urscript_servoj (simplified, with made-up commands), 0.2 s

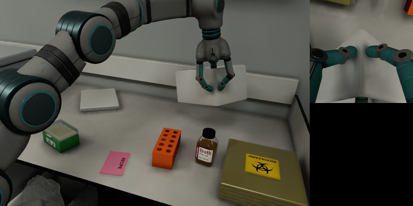R joints 64 45 0 44 -7 80 -88, 263 -726 245, -2 -23 -97, 91 40 -11, 23, tips 0 -20 177, 17 10 178, -21 13 179. Camera -427 -146 569, 82 -40 -42, -43 -90 3
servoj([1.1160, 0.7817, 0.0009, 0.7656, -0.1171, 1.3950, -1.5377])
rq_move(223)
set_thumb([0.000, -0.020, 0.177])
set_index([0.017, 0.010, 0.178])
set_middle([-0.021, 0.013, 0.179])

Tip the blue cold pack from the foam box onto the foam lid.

servoj([1.0295, 0.7141, 0.0154, 0.8292, -0.2320, 1.4154, -1.5622])
rq_move(243)
set_thumb([0.000, -0.001, 0.167])
set_index([-0.009, -0.004, 0.160])
set_middle([0.008, -0.004, 0.159])
